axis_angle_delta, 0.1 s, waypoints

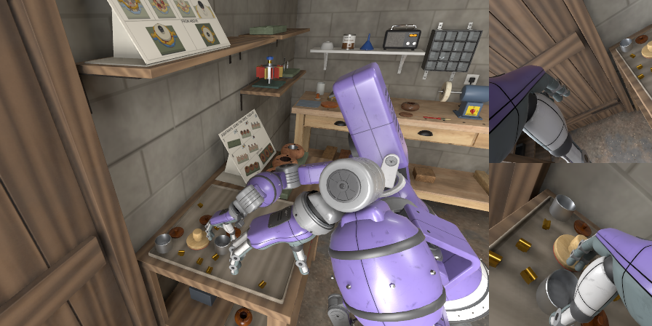R 582 20 895, 0 0 -100, 99 -17 0, 71, tips 15 3 125, 24 90 126, 6 89 125, -10 40 66. L 370 350 1202, 0 0 -100, -100 0 0, 96, tips 15 12 123, 21 -106 124, 4 -106 125, -13 -107 122. Base. Camera 336 680 1592, 20 -85 -49, -98 -22 -2

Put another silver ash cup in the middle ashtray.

right position: 0.0 0.0 -0.6; gripper: 6.1; thumb: 0.0 0.6 0.0; index: 0.0 -0.2 0.0; middle: 0.0 -0.2 -0.1; ring: 0.0 0.0 0.0
left position: 0.0 0.0 0.0; rotation: -0.17 -0.76 0.62 0.1
base: 0.0 0.0 0.0
